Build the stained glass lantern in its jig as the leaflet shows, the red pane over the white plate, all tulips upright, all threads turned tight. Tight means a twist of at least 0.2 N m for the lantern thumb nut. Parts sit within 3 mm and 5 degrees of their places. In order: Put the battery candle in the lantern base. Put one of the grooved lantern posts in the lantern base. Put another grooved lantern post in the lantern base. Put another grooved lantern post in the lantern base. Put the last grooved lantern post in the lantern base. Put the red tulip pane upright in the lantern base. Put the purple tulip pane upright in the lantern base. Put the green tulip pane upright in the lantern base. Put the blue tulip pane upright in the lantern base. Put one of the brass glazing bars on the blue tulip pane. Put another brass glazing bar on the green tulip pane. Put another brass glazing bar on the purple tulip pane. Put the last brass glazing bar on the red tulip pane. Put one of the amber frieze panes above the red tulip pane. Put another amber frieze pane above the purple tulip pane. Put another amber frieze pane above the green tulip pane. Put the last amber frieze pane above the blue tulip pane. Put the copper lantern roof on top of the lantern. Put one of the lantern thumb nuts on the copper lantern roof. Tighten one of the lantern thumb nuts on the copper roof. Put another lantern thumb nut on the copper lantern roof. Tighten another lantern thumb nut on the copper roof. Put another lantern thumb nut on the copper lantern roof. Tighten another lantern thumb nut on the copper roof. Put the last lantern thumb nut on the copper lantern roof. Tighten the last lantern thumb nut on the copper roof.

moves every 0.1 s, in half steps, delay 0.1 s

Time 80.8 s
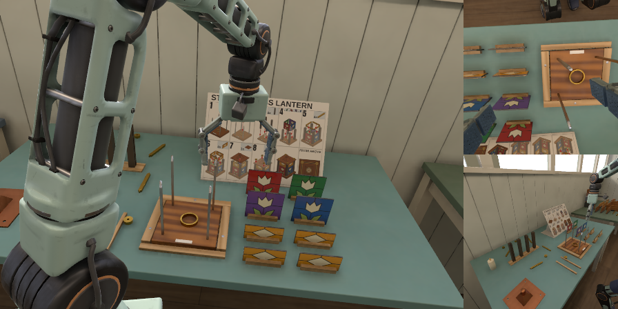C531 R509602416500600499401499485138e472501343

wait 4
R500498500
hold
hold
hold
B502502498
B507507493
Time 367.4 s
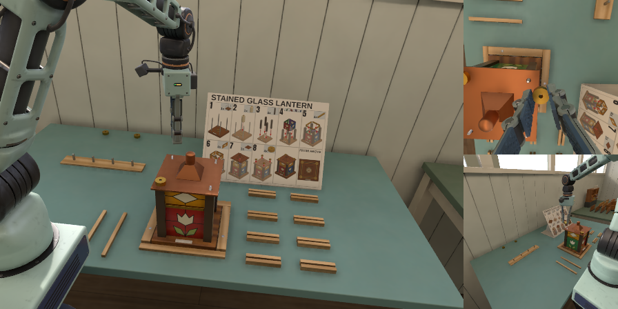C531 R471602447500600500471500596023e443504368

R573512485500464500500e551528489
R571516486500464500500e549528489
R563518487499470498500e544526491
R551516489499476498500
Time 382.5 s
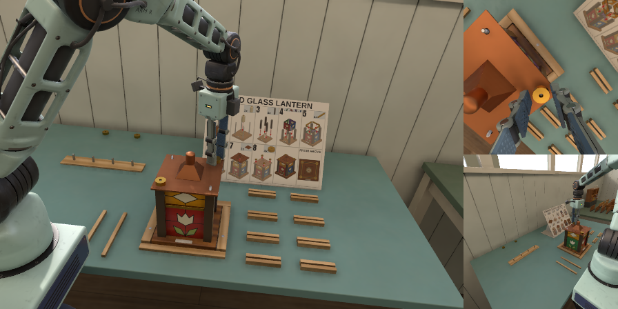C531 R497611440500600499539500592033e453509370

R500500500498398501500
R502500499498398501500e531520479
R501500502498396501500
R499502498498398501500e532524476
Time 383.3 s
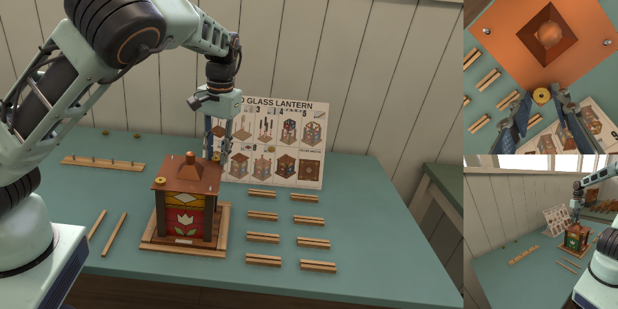C531 R497611439501600500408501539033e466518360

R500502500498398501500
R500500500498396501500e533538484
R500500500498396501500
R502500499498398501500e531538487
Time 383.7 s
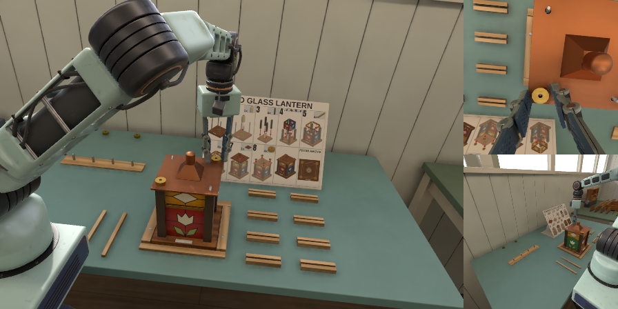C531 R497611440501600500407501462033e473526356

R501500502500398500500
R500502500500396500500e530540490
R499502498498398501500
R500500500498396501500
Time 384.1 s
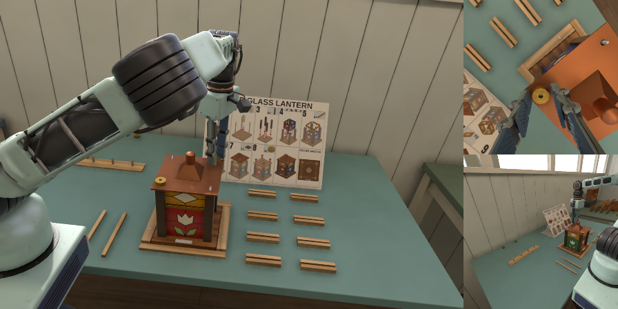C531 R497611439501600500462500408033e480534353

R501500502500398500500e522538497
R500500500500398500500
R500500500498398501500e521538499
R498500501498420501500
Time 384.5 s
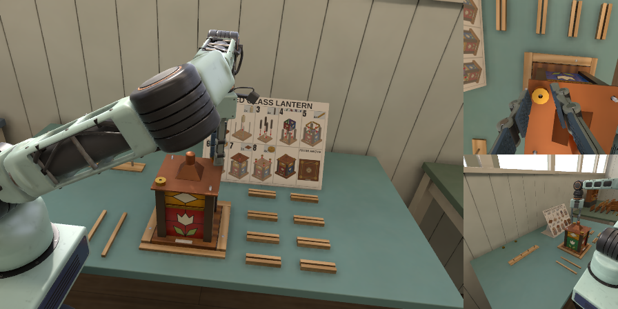C531 R497611439500600500538500407033e484542352

R500502500500464500500
hold
hold
hold
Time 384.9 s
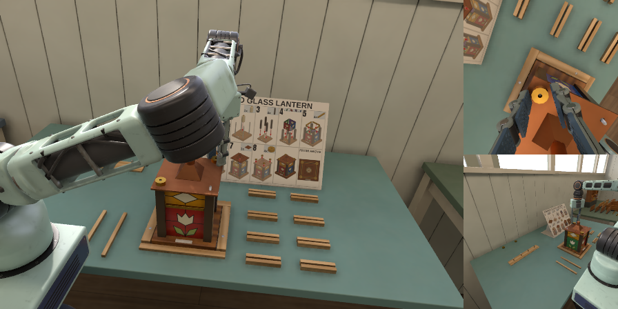C531 R497611439500600500561500421033e487546352

R500500500500500500467
hold
hold
hold
hold
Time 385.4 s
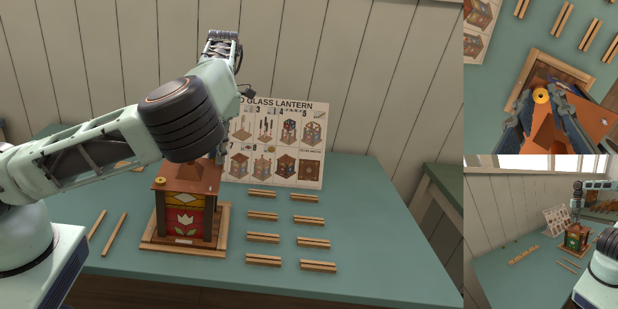C531 R497611440500600500561500421023e487546352

hold
R500500500500524500500
R500500500500566500500e491480503
R500500500500594500500
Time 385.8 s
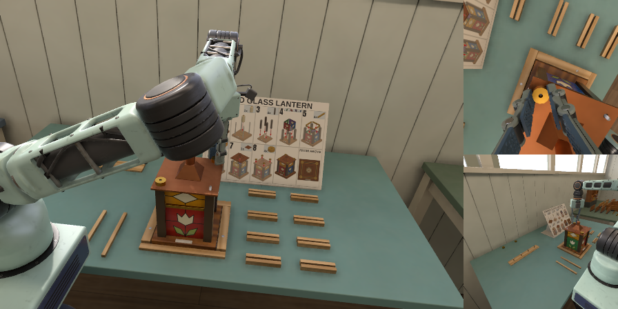C531 R497611440500600500549500413023e486545352

R500500500500604500500e480464503
R500500500500604500500
R500500500499604498500e474460505
R500500500501604497500
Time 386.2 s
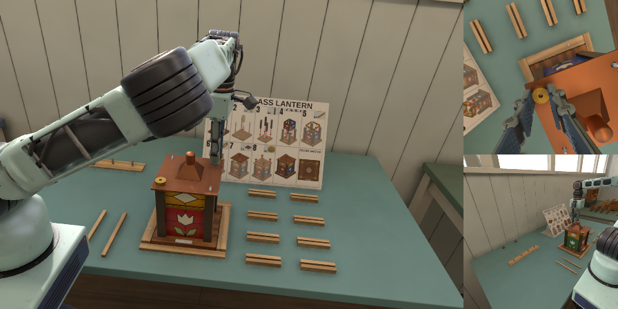C531 R497611440500600500473500404023e482538353

R500500500502604499500e473462507
R500500500500604500500
R500500500500606500500e470462512
R500500500501606497500
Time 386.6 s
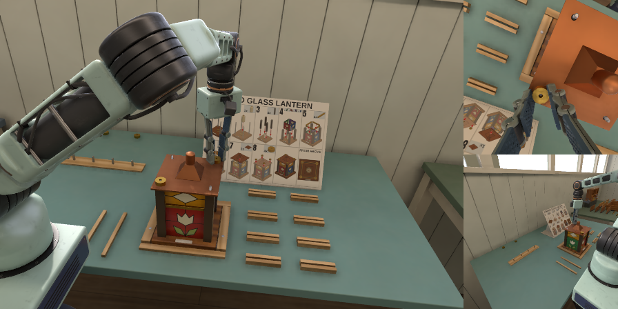C531 R497611440500600500412500453023e476529355

R500500500501602497500e469466515
R500500500499604498500
R500500500500606500500
R500500500502602499500e468470517
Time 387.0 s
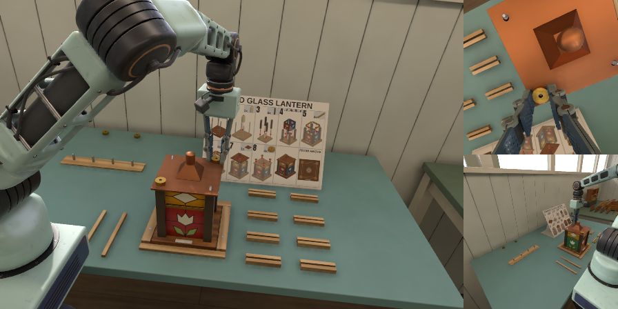C531 R497611440500600499405501530023e469521359

R499500498502604499500
R500500500502606499500e467474522
R500500500500604500500
R500500500500604500500e470478523
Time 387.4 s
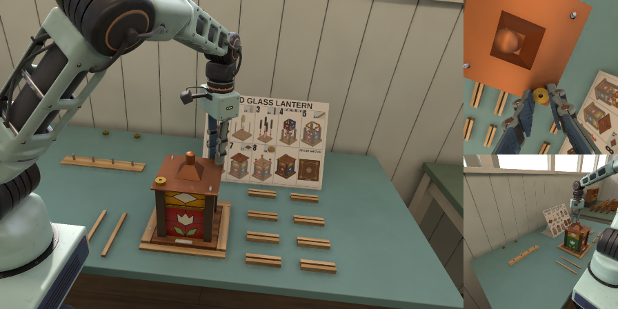C531 R497611440500600500454500589023e462515363

R500500500500606500500
R500500500501604497500e473482520
R500500500501602497500
R500500500502602499500
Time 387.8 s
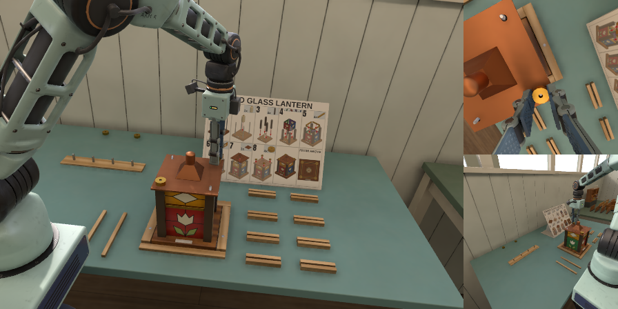C531 R497612440501600499532500595023e456511368

R500500500502604499500e477488519
R500500500502604499500
R500500500502604499500
R500500500502604499500e480492515
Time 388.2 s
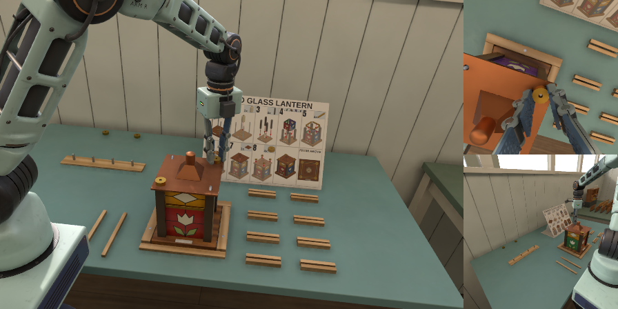C531 R497612440500600500590500544023e451508373

R500500500502606499500
R500500500500580500500
R500500500499538498500
R500500500499510498500
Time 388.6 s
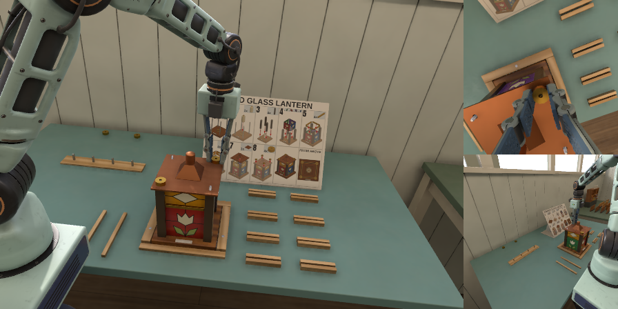C531 R497612440500600500598500479023e447507376

hold
hold
R500500500500498500510
hold
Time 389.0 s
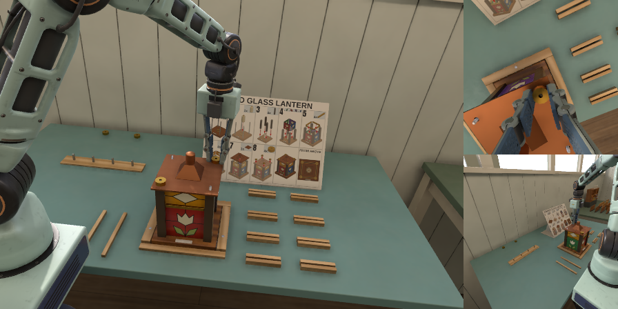C531 R497612440500600500598500478023e446506377

hold
hold
R500500500499478498500e506502492
R500500500500436500500
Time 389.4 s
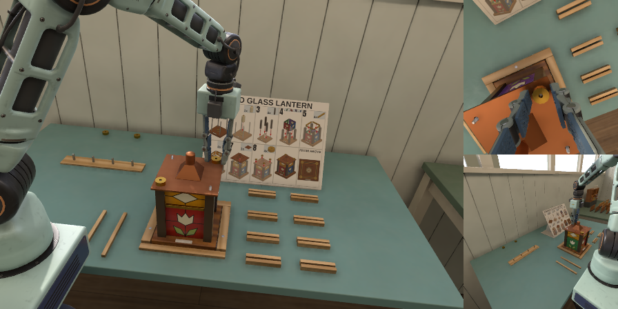C531 R497612440500600500598500481033e446506377

R499500498498406501500
R500500500498398501500e520506485
R500500500498396501500
R502500499500396500500e523510480
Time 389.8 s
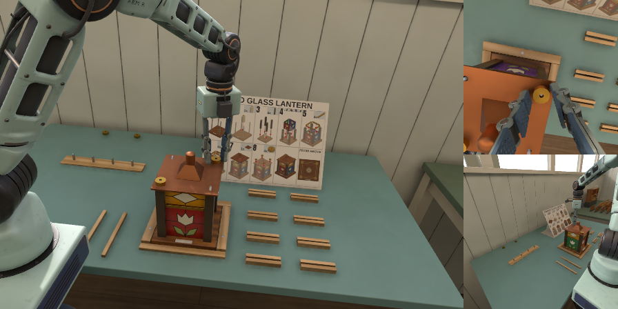C531 R497612440500600499588500548033e449508374

R500500500500398500500
R500500500498398501500
R500500500498398501500e527516480
R500502500498398501500
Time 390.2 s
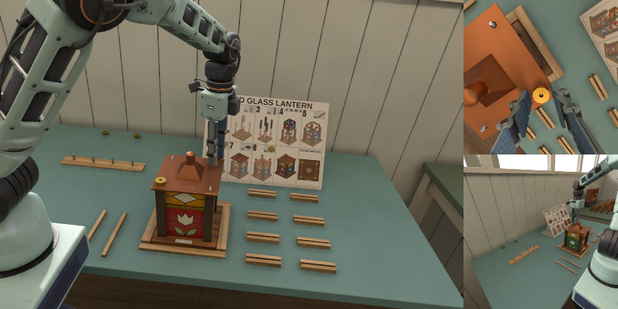C531 R497612440501600499529500596033e454510370

R500500500498396501500e530520477
R501500502498396501500
R502500499498398501500e532522476
R500502500500400500500
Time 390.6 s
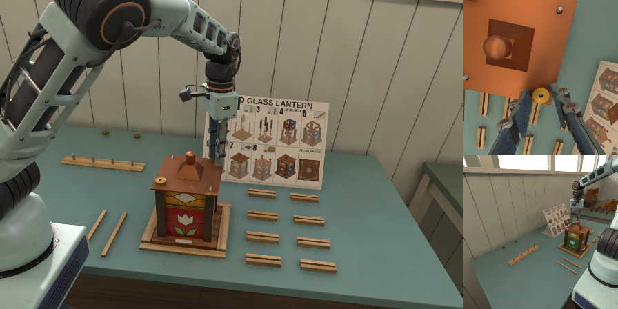C531 R497611439501600499452501588033e460514365

R500502500498398501500e533528478
R500500500498396501500
R500500500498398501500e533532480
R498500501498398501500
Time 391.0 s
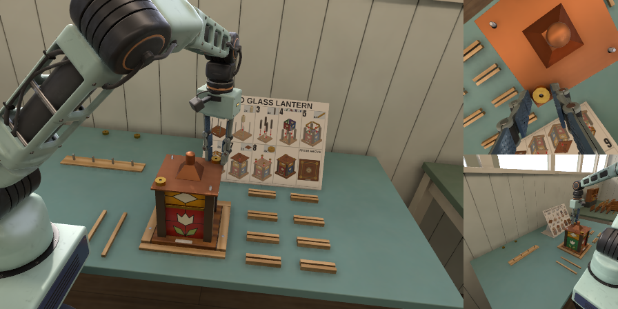C531 R497611440501600500404501528033e467519360

R500502500498398501500e534536482
R500500500498398501500
R500500500498398501500
R500500500498398501500e530540488
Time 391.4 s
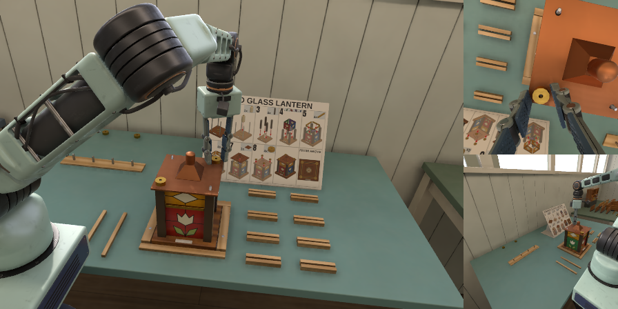C531 R497611439501600500412501453033e474527356

R500502500500396500500
R502502499500398500500
R500500500498398501500e528540495
R500500500498396501500
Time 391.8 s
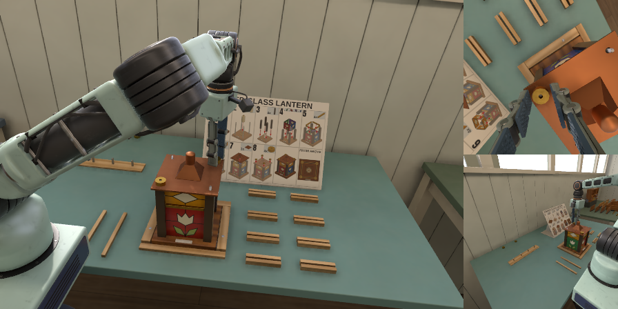C531 R497611439501600500472500404033e480535353

R500502500498396501500
R498500501498398501500e521538499
R499500503500422500500
R500502500500464500500
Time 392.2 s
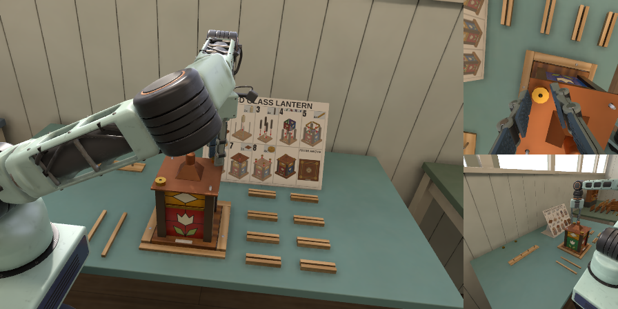C531 R497611440501600500546500411033e485544352

R499500498
hold
hold
R500500500500500500467
hold
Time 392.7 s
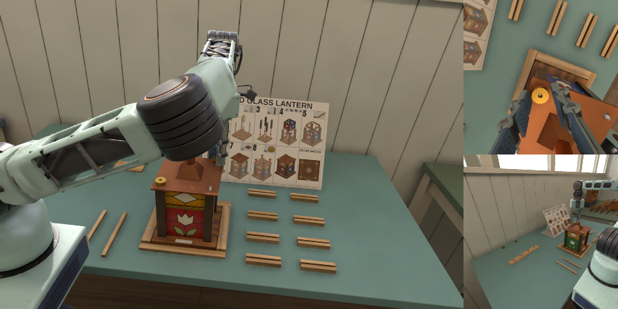C531 R497611439501600500554500416033e486545352

hold
hold
hold
hold
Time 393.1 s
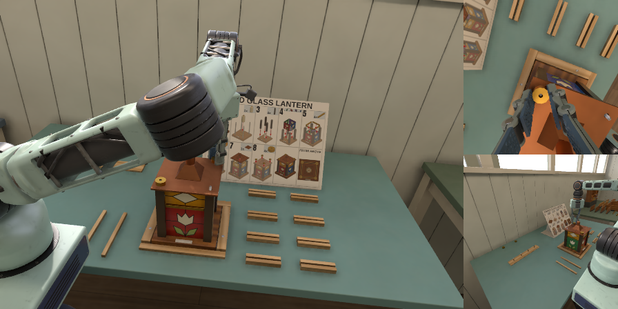C531 R497611440501600500554500416023e486545352

R500500500500524500500
R500500500500566500500e488478502
R500500500500594500500
R500500500500600500500e480466503
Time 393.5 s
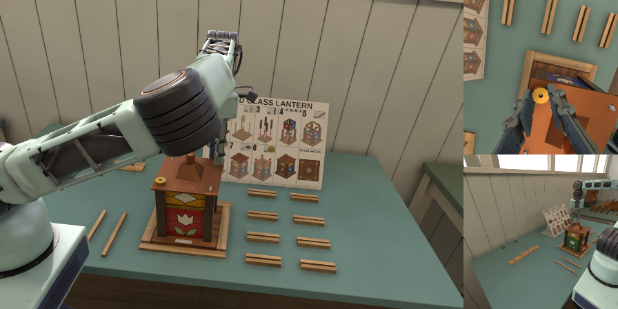C531 R497611440501600500532500405023e485543353

R500500500502604499500
R500500500502602499500e476462504
R500500500502602499500
R500500500502602499500e475464508
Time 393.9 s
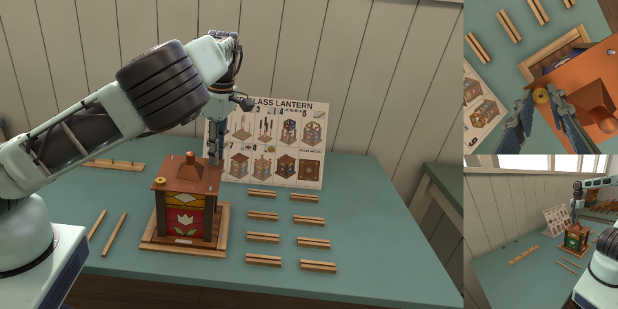C531 R497611440500600500456500410023e480535354

R500500500499602498500
R500500500499602498500
R500500500501602497500e470466512
R500500500502604499500
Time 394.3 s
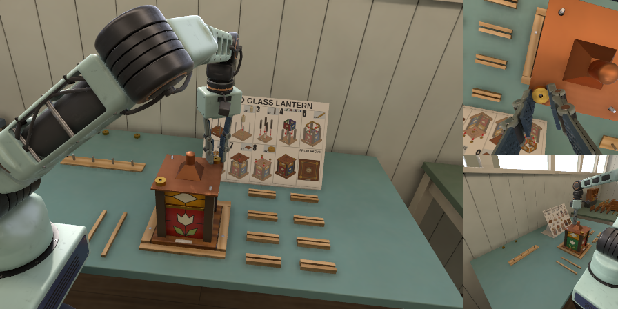C531 R497612440500600500406500466023e474526356

R500500500502600499500
R500500500500604500500e467466520
R500500500500602500500
R500500500500604500500e467472520
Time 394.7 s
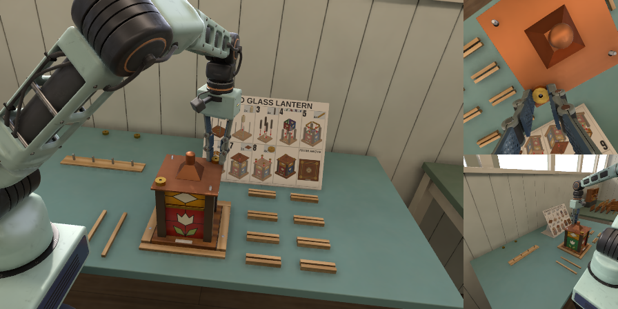C531 R497612440500600500409500543023e467519360

R500500500501604497500
R500500500501602497500e469476521
R500500500502604499500
R500500500502602499500
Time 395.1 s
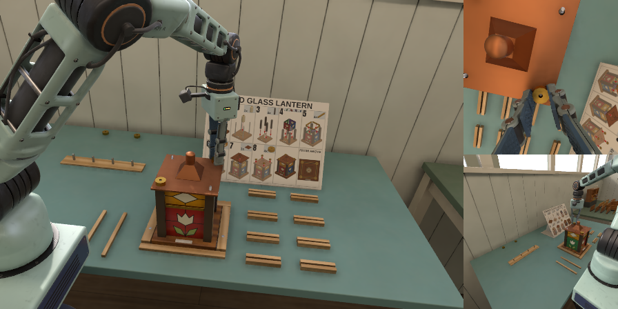C531 R497612440501600500467501594023e460514365

R500500500502600499500e475484519
R500500500502600499500
R500500500502604499500
R500500500502604499500e477490519
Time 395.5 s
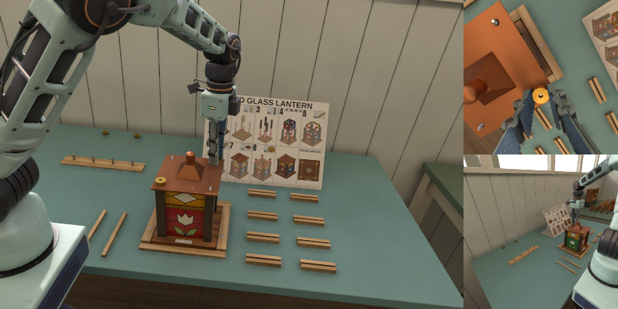C531 R497612440500600500542500591023e454510370

R500500500502602499500
R500500500502602499500
R500500500502602499500e482492515
R500500500502604499500
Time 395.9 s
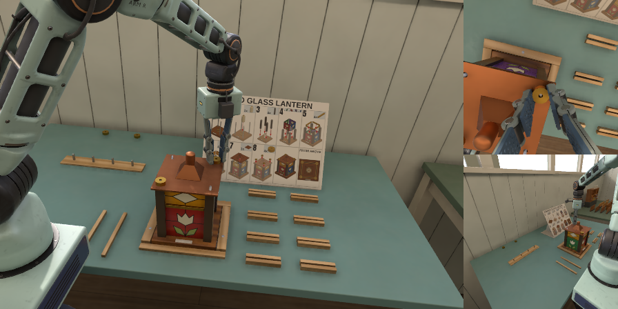C531 R497612440500600500594500534023e449508374

R500500500502580499500
R500500500499536498500
hold
R500500500500500500500
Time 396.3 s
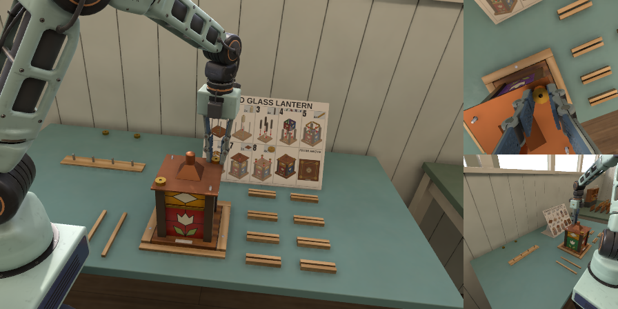C531 R497612440500600500598500479023e446507376

hold
hold
R500500500500500500510
hold
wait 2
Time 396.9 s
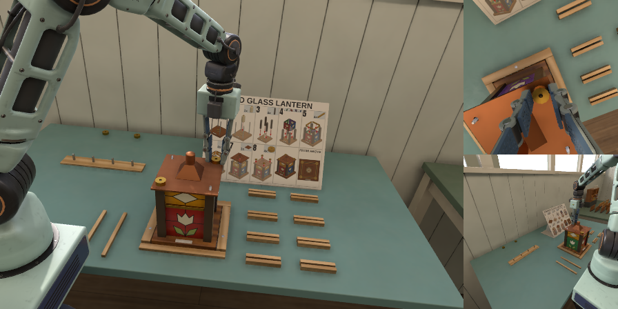C531 R497612440500600500598500479033e446507377

R500500500500476500500
R500500500500436500500e514504487
R500500500498408501500
R501500497497396499500e521508482
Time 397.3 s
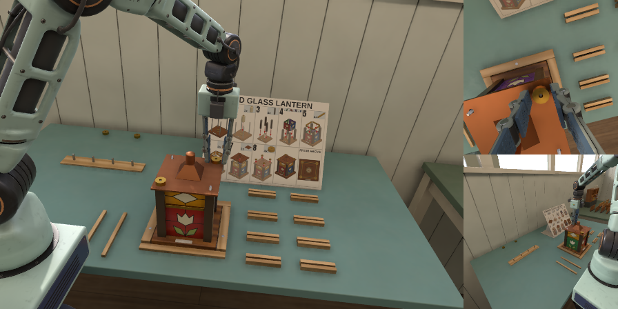C531 R497612440500600500600500501033e448507375

R500500500500398500500
R500500500500396500500
R501502502498398501500e523512481
R500502500498396501500
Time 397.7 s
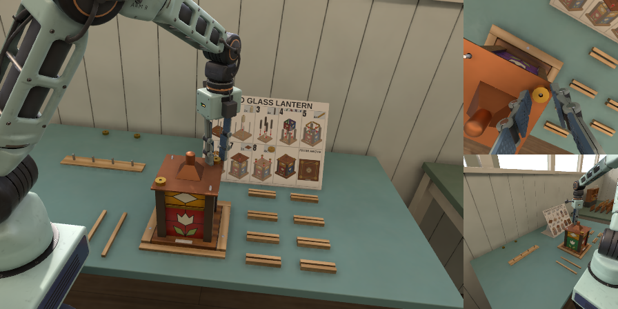C531 R497612439501600500570500571033e451508372

R502500499498396501500e526516478
R500498500498398501500
R500500500498398501500e530518477
R500500500500398500500
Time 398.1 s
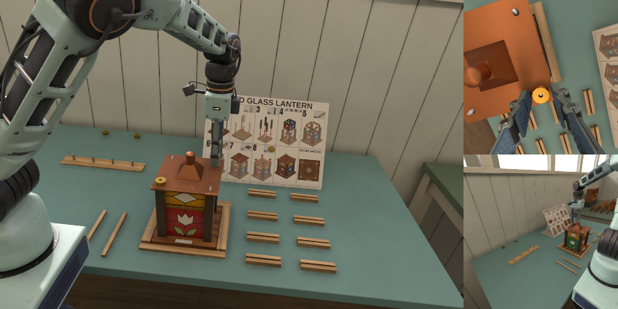C531 R497612439500600499499501600033e457512367

R500502500500398500500e530522477
R498502501498398501500
R500500500498398501500e533530478
R500500500498400501500
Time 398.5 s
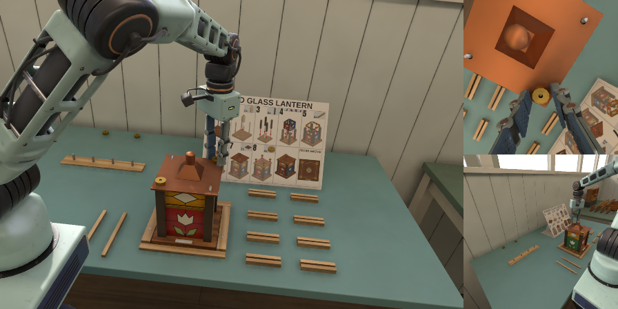C531 R497612440501600500428501569033e464516362

R500500500498396501500e535534479
R500500500500398500500
R500502500500398500500e534534482
R500502500498398501500
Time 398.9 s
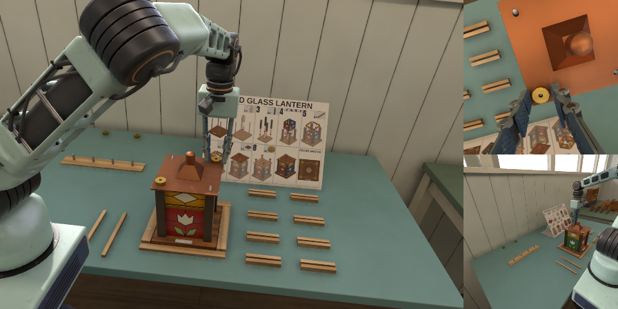C531 R497612440501600500400501499033e471523357

R500500500498398501500e532538489
R500500500498396501500
R500500500500396500500e528540490
R501500502500398500500
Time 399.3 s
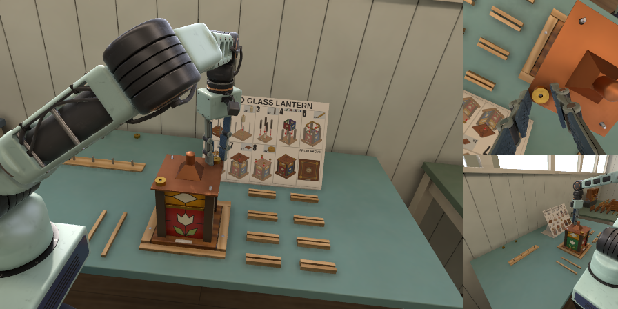C531 R497612439500600500430500428033e478531354

R500500500498398501500e525540493
R500500500497398499500
R500502500500396500500
R500502500500396500500e522540497
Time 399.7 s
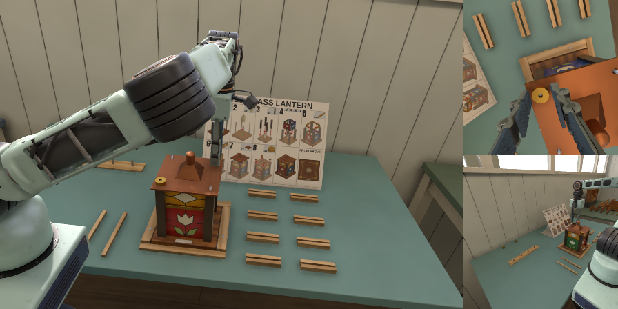C531 R497611440501600500501500400033e483540353

R500500500500420500500
R500500500498462501500
hold
R500500500500500500500
